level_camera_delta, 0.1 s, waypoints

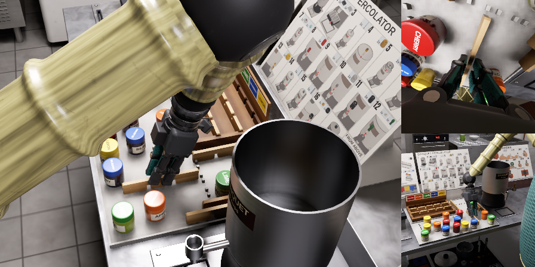R -68 793 698, -32 94 -10, 28 0 -96, 16. Camera 842, 2 69 72, 100 -2 0

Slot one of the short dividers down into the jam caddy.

R500499500500501500500
